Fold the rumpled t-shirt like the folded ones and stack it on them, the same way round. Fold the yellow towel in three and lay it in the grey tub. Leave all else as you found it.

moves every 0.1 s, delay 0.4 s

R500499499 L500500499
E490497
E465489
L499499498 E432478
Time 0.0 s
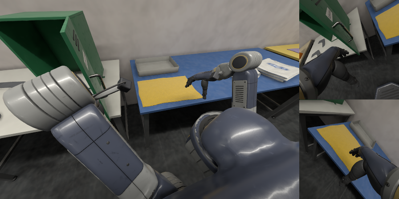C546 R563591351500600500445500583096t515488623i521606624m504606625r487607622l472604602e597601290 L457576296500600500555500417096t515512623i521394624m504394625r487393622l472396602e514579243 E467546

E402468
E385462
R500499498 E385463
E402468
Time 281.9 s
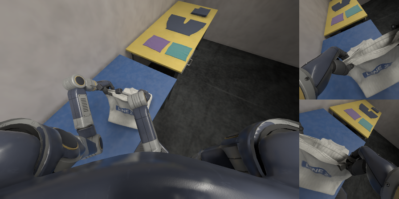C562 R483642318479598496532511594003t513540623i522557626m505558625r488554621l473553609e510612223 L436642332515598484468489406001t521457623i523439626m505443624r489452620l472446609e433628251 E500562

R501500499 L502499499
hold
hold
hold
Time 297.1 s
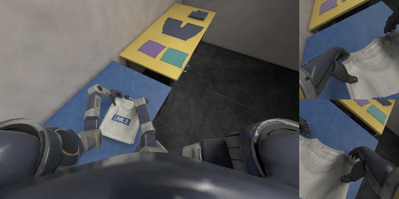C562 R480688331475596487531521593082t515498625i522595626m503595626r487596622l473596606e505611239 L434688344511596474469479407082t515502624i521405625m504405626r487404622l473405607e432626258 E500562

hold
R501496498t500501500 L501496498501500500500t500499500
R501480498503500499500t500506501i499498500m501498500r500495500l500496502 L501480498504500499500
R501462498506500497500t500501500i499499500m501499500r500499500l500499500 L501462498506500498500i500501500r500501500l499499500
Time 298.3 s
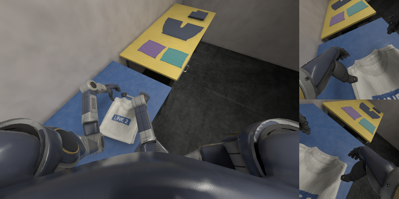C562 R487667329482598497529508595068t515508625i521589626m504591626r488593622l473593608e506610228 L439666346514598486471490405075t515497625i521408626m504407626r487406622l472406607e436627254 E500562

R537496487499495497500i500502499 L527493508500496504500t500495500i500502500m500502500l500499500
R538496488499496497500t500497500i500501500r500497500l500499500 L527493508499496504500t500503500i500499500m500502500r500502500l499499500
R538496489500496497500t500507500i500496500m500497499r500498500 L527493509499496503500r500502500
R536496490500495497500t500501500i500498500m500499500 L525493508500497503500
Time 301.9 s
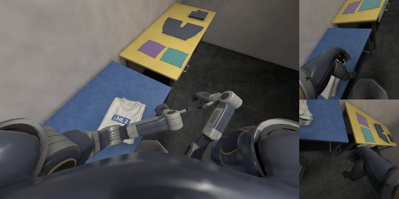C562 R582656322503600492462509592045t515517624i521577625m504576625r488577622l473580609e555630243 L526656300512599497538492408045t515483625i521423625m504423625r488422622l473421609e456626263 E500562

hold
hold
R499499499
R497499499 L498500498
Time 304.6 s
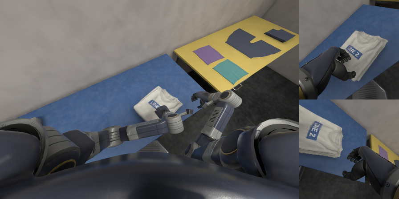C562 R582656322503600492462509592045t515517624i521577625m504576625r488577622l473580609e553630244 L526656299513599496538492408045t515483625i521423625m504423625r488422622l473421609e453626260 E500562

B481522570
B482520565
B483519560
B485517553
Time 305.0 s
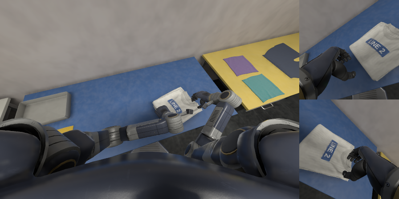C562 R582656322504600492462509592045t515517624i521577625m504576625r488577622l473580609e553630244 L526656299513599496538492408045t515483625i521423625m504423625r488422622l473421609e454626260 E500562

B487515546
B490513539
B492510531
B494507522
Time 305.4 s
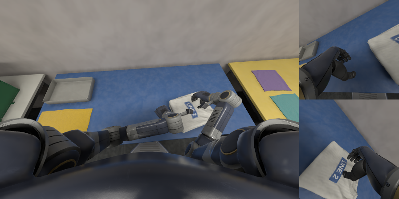C562 R582656322504600492462509592045t515517624i521577625m504576625r488577622l473580609e554630244 L526656299513599496538492408045t515483625i521423625m504423625r488422622l473421609e455627261 E500562

B496505514
B499502506
B501501505
B504503511
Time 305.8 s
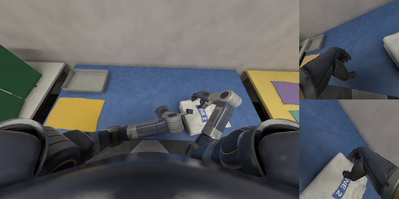C562 R582656322504600492462509592045t515517624i521577625m504576625r488577622l473580609e556630244 L526656300513599496538492408045t515483625i521423625m504423625r488422622l473421609e456627262 E500562

B506506520
B509508529
B511510537
B513512544
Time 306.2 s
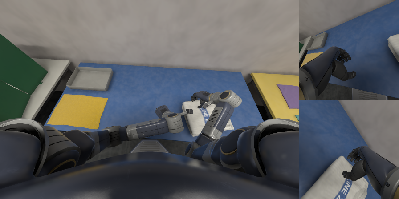C562 R581656323503600492462509592045t515517624i521577625m504576625r488577622l473580609e554630245 L526657300513599496538492408045t515483625i521423625m504423625r488422622l473421609e455627263 E500562

B514515551
B516516558
B517518563
B519519568
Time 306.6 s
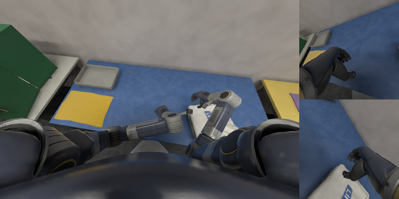C562 R581656322503600492462509592045t515517624i521577625m504576625r488577622l473580609e555630243 L526657300513599496538492408045t515483625i521423625m504423625r488422622l473421609e456627263 E500562

B520521572
B521521575
B521522578
B522523580
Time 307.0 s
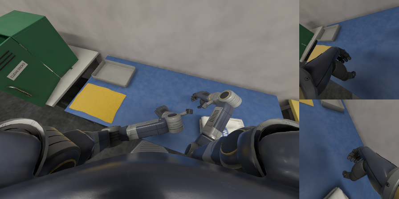C562 R581656322503600492462509592045t515517624i521577625m504576625r488577622l473580609e553630246 L526657300512599496538492408045t515483625i521423625m504423625r488422622l473421609e453627263 E500562

B522523580
B522523579
B521523578
B521522576
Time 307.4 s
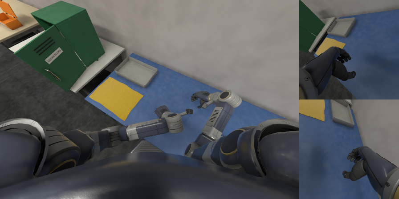C562 R581656322503600492462509592045t515517624i521577625m504576625r488577622l473580609e555630243 L526657299513599496538492408045t515483625i521423625m504423625r488422622l473421609e455627262 E500562

B520520573
B519519569
B517518564
B516517559
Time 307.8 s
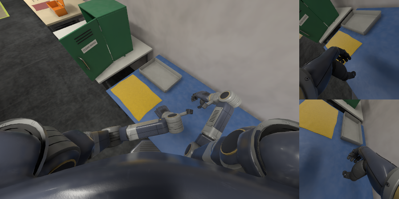C562 R581656322503600492462509592045t515517624i521577625m504576625r488577622l473580609e555630243 L526657299513599496538492408045t515483625i521423625m504423625r488422622l473421609e456627262 E500562

B515515553
B513513546
B511511538
B509508531
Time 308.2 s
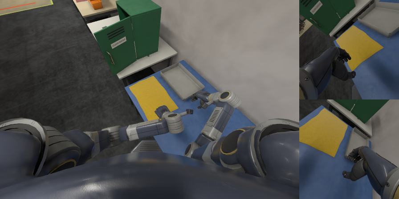C562 R581656322503600492462509592045t515517624i521577625m504576625r488577622l473580609e554630245 L526657299513599496538492408045t515483625i521423625m504423625r488422622l473421609e454626262 E500562

B507506523
B504504514
B502502506
hold
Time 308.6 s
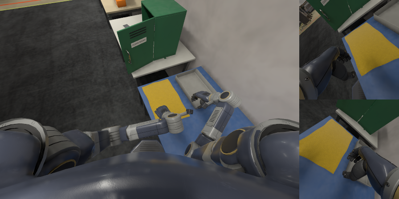C562 R582656322504600492462509592045t515517624i521577625m504576625r488577622l473580609e555630244 L526656299513599496538492408045t515483625i521423625m504423625r488422622l473421609e456626262 E500562

hold
hold
hold
hold
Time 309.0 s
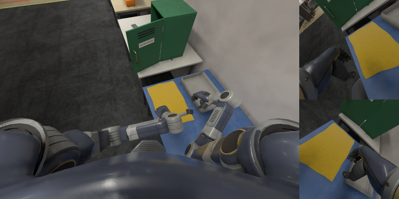C562 R582656322504600492462509592045t515517624i521577625m504576625r488577622l473580609e555630243 L526656299513599496538492408045t515483625i521423625m504423625r488422622l473421609e456627262 E500562

hold
hold
hold
R499501499 L499501499
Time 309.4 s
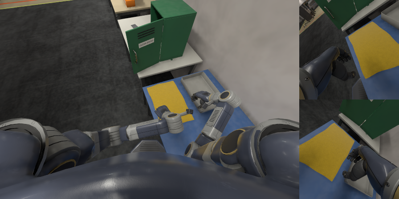C562 R581656322503600492462509592045t515517624i521577625m504576625r488577622l473580609e555630243 L526657299513599496538492408045t515483625i521423625m504423625r488422622l473421609e456627263 E500562

R499505499e500506500 L499505499e500506500
R499511499e501513501 L499511499e500513501
R499517499e501519501 L499517499e500518501
R499522499e500520500 L499522499e500521499
R499525499e499521499 L499526499e499521498
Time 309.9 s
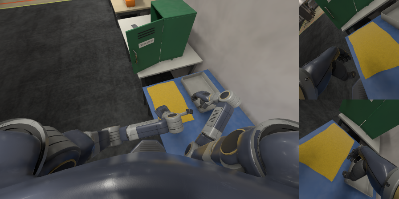C562 R581656322503600492462509592045t515517624i521577625m504576625r488577622l473580609e555631243 L526657300513599496538492408045t515483625i521423625m504423625r488422622l473421609e456627263 E500562

R499523499e499520499 L499524499e499521499
R499520499e500520500 L499521499e500520500
R499519499e500520501 L499519499e500520500
R499519499e501520501 L499519499e500520500
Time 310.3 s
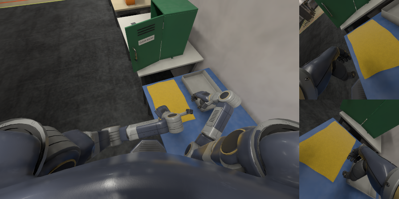C562 R581657322503600492462509592045t515517624i521577625m504576625r488577622l473580609e555631243 L526658299513599496538492408045t515483625i521423625m504423625r488422622l473421609e456628262 E500562

R500519499e501520500 L499519499e500520500
R500518499e501520501 L499518499e500520501
R499518499e500520501 L500519499e500520501
R499518499e500520500 L500519499e501520500
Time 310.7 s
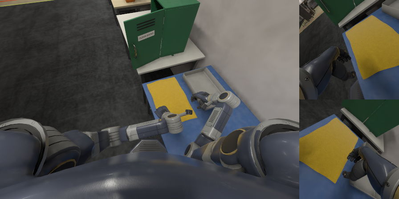C562 R581658322503600492462509592045t515517624i521577625m504576625r488577622l473580609e555630243 L526658300513599496538492408045t515483625i521423625m504423625r488422622l473421609e456627262 E500562

R499519499e500520500 L499519499e500520500
R499519499e500520500 L499519499e500520500
R499515499e501520501 L499515499e501519502
R500509499e502516502 L499509499e501515503
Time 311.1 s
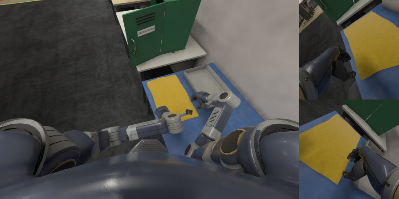C562 R581658322503600492462509592045t515517624i521577625m504576625r488577622l473580609e555631243 L526658299513599496538492408045t515483625i521423625m504423625r488422622l473421609e456628262 E500562

hold
hold
hold
hold
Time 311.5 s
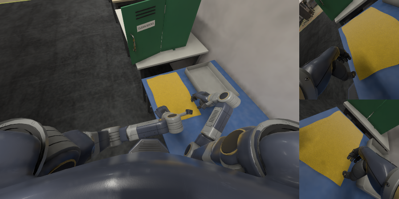C562 R581656322503600492462509592045t515517624i521577625m504576625r488577622l473580609e555630243 L526657299513599496538492408045t515483625i521423625m504423625r488422622l473421609e456626263 E500562

hold
R504507492503501502500t500501500l500499500 L505507495503501502500t500498500i500501500r500501500l500501500
R509514485506502504500t500500501r500499500l500498500 L510514490506502504500t500499500i500502500m500502501r500502500l500502500
R511517482507502505500t500506500i500497500m500498500 L512516488507502505500t500494499i500503500m500501500
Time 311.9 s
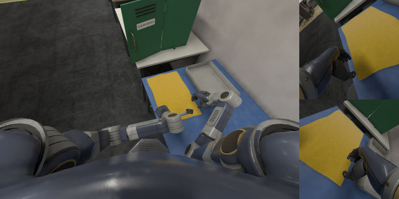C562 R582656322503600492462509592045t515517624i521577625m504576625r488577622l473580609e555630244 L526656300513599496538492408045t515483625i521423625m504423625r488422622l473421609e456626263 E500562

R511517482507502505500t500502500i500498500r500498500l500498500 L512516488507502505500t500499500i500502500m500503500r500502500
R510517482507502505500t500510498i500495499m500497499 L512516489507502504500l500501500
R509516484507502504500t500499500i500499500m500499500 L510516490506502504500
R505515490504501503500i500501500 L506514494
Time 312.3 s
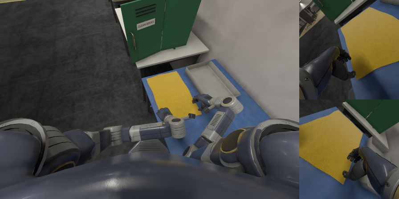C562 R585661318498600499464500593043t515518625i521576625m504576625r488577622l473578609e551630239 L530661297507600503536500407042t515481625i521425625m504424625r488424622l473422609e459626264 E500562

R501513496 L501512498501500501500
R499512499i500501500 L499512499
R499511500 L499511499
R499506499 L499507499
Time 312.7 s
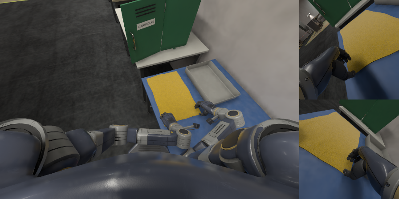C562 R588669312491599508466489594037t515521624i521573625m504574625r488575622l473577609e546629237 L534669293501599511534510406040t515481625i521426625m504426625r488425622l472423609e464625265 E500562

R499501499
hold
hold
hold
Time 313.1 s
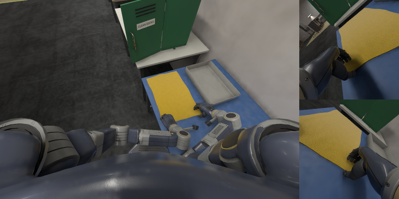C562 R588673312491599508466490594040t515520624i521574625m504574625r488575622l473577609e546629237 L534673293501599512534511407040t515481625i521426625m504426625r488425622l472423609e464625264 E500562

R499500499 L499500499
L499501499
R499501499
L499501500
hold
R499500499 L499501499
R499501500
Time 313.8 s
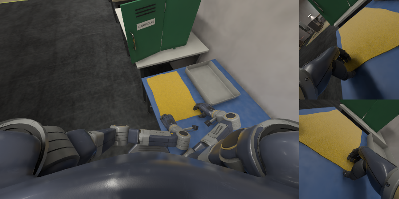C562 R588674312491599508466490594040t515520624i521574625m504574625r488575622l473577609e546629237 L534674293501599511534510407040t515481625i521426625m504426625r488425622l472423609e464625264 E500562

hold
R499501499 L499502500
Rt500503500i500497500m500498500r500497500l500497500 Lt500499500r500504500l500503500
R499501500t500510499i500496500r500494500l500494500 L499501500t500491498i500505499m500502499r500506500l500506500
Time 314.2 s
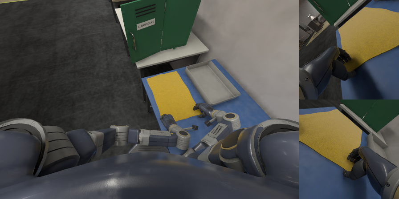C562 R588674312491599508466490594040t515519624i521574625m504574625r488575622l473577609e546629237 L534674294501599511534510406040t515481625i521426625m504426625r488425622l472423609e464625264 E500562

R499501502t502522495i499490498m500494498 L498501501t501480496i500510498m500505499r500506500
Rt503534489i499483496m500490497r500495500l500495500 L498501502t503468490i500516496m500509498l500504500
R499499502t505539482i499478493m500486496r500496500l500496500 L499500502t505461482i499522493m500512497r500503500l500503500
R498499501t503527486i500482494m500488497r500495500l500495500 L499500501i499519494m500512497r500505500l500505500
R498500501t502516491i500485494m500491498r500494500l500494500 L498500501t502482491i499516495m500509498r500506500l500506500
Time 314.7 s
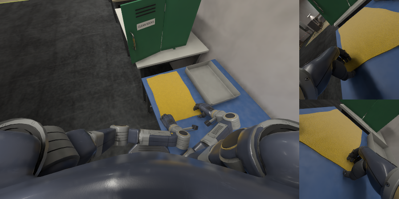C562 R588674312491599508466490594033t515524624i521571625m504572625r488571622l473573609e546629237 L534674294501599511534510406034t515476624i521429625m504427625r488429622l472427609e464625265 E500562

R498500501t502512494i500485495r500494500l500494500 L498500502t502486493m500506499r500506500l500506500
R498500502t501510496m500496500r500494500l500494500 L499501502t502485492i500518493m501505499r500506500l500506500
R498500502t501509496i499486496m500496500r500495500l500495500 L499501502t502487494i500517494m501505500r500506500l500505500
R498501502t501513494i499485495m500495499r500496500l500496500 L498500501t502486492i500518493l500504500
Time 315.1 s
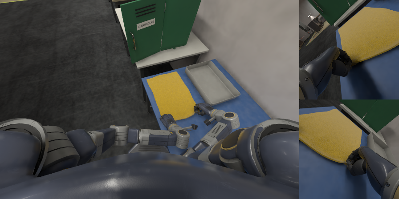C562 R588674313491599508466490594000t518552616i521561623m504559622r488565622l473567609e546629237 L534674295501599511534510407000t517448615i520440623m504440622r488434622l472432609e464625264 E500562

Rt501514493i499485495m500494499r500496500l500497500 L498501501t502485492i500518493m500505499r500504500l500503500
R499501501t502518490i499483493m501493498r500496500l500497500 L498502501t503482490i500520492m500506498r500503500l500503500
R498501502t503521487i499481492m501492497l500497500 L498501502t503479487i500522491m500507497
R498501502t503522486i498480491m501492496r500497500l500497500 L498501502t503478486i499523490m500506498r500503500l500503500
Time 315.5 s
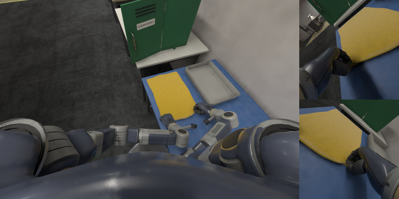C562 R587675314491599508466490594000t517551617i521558624m504556623r488559622l473560609e547629237 L533674296501599512534511407000t517448617i520441624m505444622r488441622l472439609e463625265 E500562

R498501502t503522486i496480491m500492497 L498502502t504477485i501525489m500505498
Rt503515491i494488495m500494498r500498500l500498500 L498502501r500502500
R499501500t503510494i496494498r500499500l500498500 Lt504476484m500505498l501502500
R499499499t498478513i498508506m500502504r500495500l500495500 L500500499i500525489r500502500
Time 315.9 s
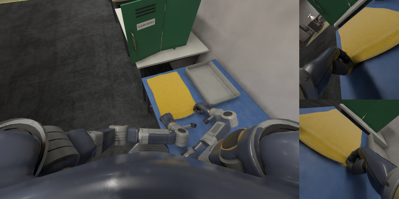C562 R587675316491599508467490594000t517560614i525549621m505551621r488554622l473556609e547629237 L533674297501599512534511406000t515448618i517441625m504448621r488445622l472443609e463625265 E500562

Rt498479513l500495500 Lt504475484
R500500499i499503503m500501503 Li500526488l500501500
Rt501482510i499498501m500498502 L499500499t504474483i500527488m501503499l500501500
Rt501483509i499496499l500499500 Lr500502499
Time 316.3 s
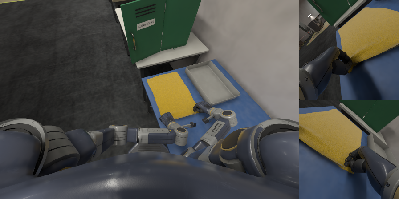C562 R587675316492599508466490594000t516565611i523545621m504548621r488552621l473554609e547629237 L533674298501599512534511407000t517448618i520441625m504451621r488447622l472445609e463625265 E500562

Rr500499500 Lm500503499l500501500
Lt504473482i498527487m500503499l500501500
Rt502488505i498495498m501497499 Lr500501500
Rt503503497i497486494m501493496 Ll500501500
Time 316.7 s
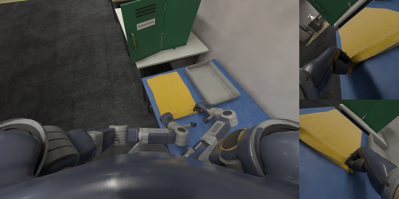C562 R587674316491599508466489594000t514563616i523551626m504548625r488548622l473549609e548629238 L533674298501599512534511407000t517447619i521442626m505453621r488449622l473447609e463625265 E500562

Rt506516487i496478488m502489493 Lt503473481i497528487
Rt506519486i495477488m502488493
Rt506517487i496481489
Rt507516488
Ri497482490
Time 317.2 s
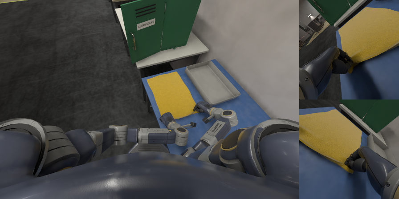C562 R587674316492599508466489594000t514563615i524548625m504547624r488547622l473549609e548629237 L533674298501599512534511407000t518447619i522441626m505455620r488450621l472448609e463625265 E500562

hold
hold
hold
hold
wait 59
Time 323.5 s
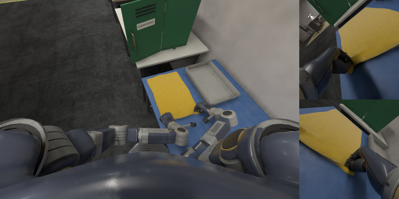C562 R587674316491599508466490594000t514565614i521545623m504542622r488546621l473549609e547629237 L533674298501599512534511407000t516445618i522442626m505455620r488450621l472448609e463625265 E500562

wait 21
Lt504476483i497527487
R499500498t506511492i497485492m501495497r500502500l500501500 L500500498t504480487i497525489m500500501
R500499497t503496502i499495497m500501500r499505500l499504500 L500499497t501496497i498514494m500494503r500496500l500496500
R501498497t501475509i500510501m500514503r500511500l499511500 L500499497t499515505i499502499m499487505r500491500l501494500
R501498497t500474511i500508502m499511503r500508501l499506500 L500499497t499519506i499500499l500492500
R500498497t501467511i499516502m500519504r500512500l500510500 L500498497t498521505i499495499m499488503r500490500l500490500
R500497497t501472511i500511503m499513504r500503500l501504500 L500497497t499516504i499496500m500493502r500496500l500494500
R500497498t501465511i501517503m499520505r500509500l501508500 L499498496t499517502i500493500m500491501r500493500l500492500
R500497498t500470512i500512504m499514506r500501500l500502500 L499499497i500497500m500495501r500497500l500496500
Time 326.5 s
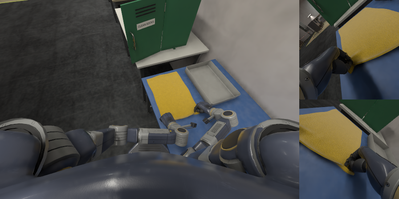C562 R587674315491599508466490594000t514564613i522547622m504544620r488555621l472557609e547629237 L533674297501599512534511406000t516453621i521442626m504446624r488443621l473443609e463625264 E500562

R500497498t501463513i500519504m499522507r500508500l500508500 L500499498t499516500i500494500m500493500r500493500l500493500
R500497498t500468513i501514504m499515507r500499500l500500499 L500498498500501499500t500511500i500497500m500497500r500497500l500497500
R500497499499500499500t500461513i501522503m498522506r500507500l500508500 L499497499t500513499i500493500m500493500r500493500l500494500
R499497499t499467514i502515504m498515507r500497500l500497500 L499497499499500500500
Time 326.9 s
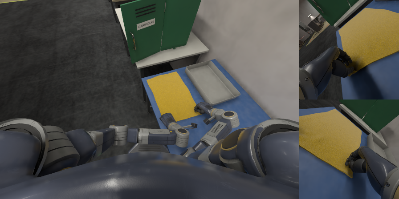C562 R588673314491599508466490594000t515564612i522548621m504545618r488562621l473563609e547629237 L533673296501599512534510407018t515470624i521437625m504437625r488437621l473434609e463625264 E500562

R499496500t499460514i502524504m499524507r500506500l500506500 L499497499t500509499i500493500m500493500r500493500l500493500
R499497500t499469511i502514504m499509503r500498500l500498500 L499497499i500494500m500494500r500494500l500494500
R499497499499500500500t500466507i502518502m499513501r500507500l500507500 L499497500500500499500t500500501i500494500m500494500r500494500l500494500
R499496499t500492501i499503501m501502501r500499500l500499500 L499497500499500499500t500499501i500494500m500493500r500494500l500493500
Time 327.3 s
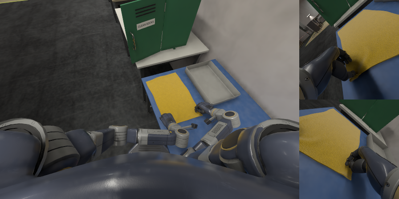C562 R588672314492599507466491594000t514558614i522551621m503556622r488567622l472569609e547629237 L533672295502599511533509406041t515485624i521430625m504430625r488429621l473427609e463625264 E500562

R499496499t501490499i499509500m502509500r500508500l500508500 L499497499t500498501i500495500r500495500
R499497499499500499500t501498500i498502501m502502500r500502500l500502500 L499496499t500501500i500495500m500495500r500495500l500495500
R499497499t501490500i499509501m500510500r500511500l500510500 L500496499t500503500i500495500m500496500r500495500l500496500
R499497499t501488500i499511500m500512500r500512500l501510500 L500497499499500500500
